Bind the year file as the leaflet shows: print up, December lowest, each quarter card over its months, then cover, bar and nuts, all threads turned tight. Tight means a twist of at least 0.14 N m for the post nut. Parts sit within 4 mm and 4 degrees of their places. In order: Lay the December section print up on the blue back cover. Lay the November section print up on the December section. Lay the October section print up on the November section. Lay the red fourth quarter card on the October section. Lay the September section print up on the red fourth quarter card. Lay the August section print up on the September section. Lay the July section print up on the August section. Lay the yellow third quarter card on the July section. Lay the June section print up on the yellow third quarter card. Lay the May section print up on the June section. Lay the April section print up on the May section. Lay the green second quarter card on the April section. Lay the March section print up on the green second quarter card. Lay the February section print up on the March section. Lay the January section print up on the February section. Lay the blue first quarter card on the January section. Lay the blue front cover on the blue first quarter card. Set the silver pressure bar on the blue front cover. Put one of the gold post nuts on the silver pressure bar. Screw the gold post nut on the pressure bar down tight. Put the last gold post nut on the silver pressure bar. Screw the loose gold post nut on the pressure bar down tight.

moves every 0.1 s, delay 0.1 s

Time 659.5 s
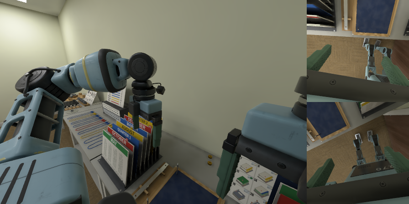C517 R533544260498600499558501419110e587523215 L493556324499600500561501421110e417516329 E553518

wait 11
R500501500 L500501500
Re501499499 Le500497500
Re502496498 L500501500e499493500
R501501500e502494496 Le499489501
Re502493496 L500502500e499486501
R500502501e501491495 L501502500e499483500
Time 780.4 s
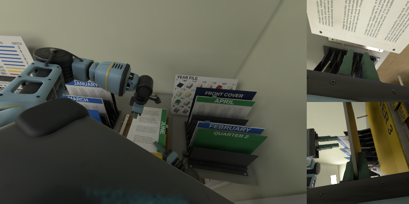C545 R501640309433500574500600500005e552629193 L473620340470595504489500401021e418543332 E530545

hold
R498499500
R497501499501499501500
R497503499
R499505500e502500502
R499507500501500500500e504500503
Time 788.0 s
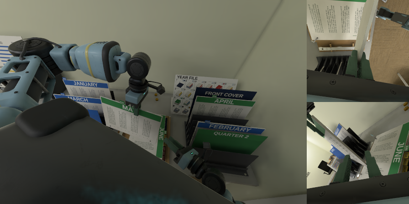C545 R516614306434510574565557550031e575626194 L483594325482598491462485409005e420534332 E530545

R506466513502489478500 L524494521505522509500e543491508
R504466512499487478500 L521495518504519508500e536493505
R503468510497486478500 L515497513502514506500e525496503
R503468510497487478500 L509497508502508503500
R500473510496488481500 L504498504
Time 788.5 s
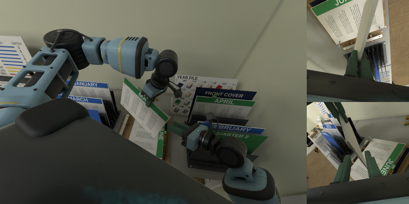C545 R519596312429538559569527567031e589612223 L494592335468595506436483426005e437531335 E530545

R495483510496490485500 L500499501501501501500
R487498512498494492500
R481510514500498497500
R478517515
R478517515
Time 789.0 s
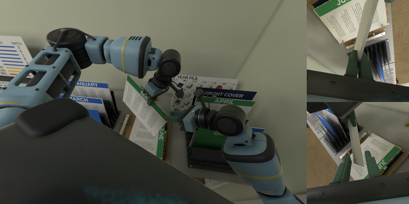C545 R513594319431554549565517574031e587605238 L495592335467594507434483427005e437531335 E530545

R481515512
R486510509500500500470
R492505505
R498502501
R501501500500501500500
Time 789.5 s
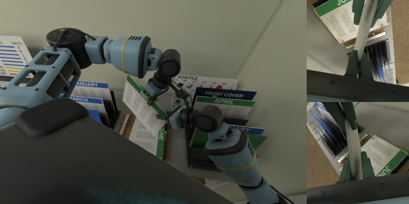C545 R505599324431554549565517574005e582605240 L495592336467594507435483425005e437531335 E530545

hold
hold
L500499500500500500500
hold
hold
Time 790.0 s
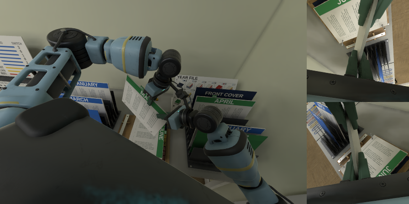C545 R505599324431554549566517574005e582605240 L495592336467594507436483425005e438531335 E530545

hold
L500499500
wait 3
L500499500500500500516
L500500500
hold
hold
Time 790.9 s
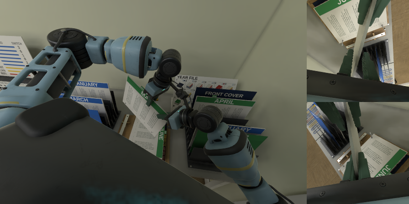C545 R506600324432555548566517573005e582605240 L495592336467594507436483426021e438531335 E530545

hold
R500501499 L501495499500501500500
R499506499 L504488497
R499511498 L507480497500501500500e506484497
R500513497 L509473497e509475495
R500512496499501503500 L504477499500497500500e503480495
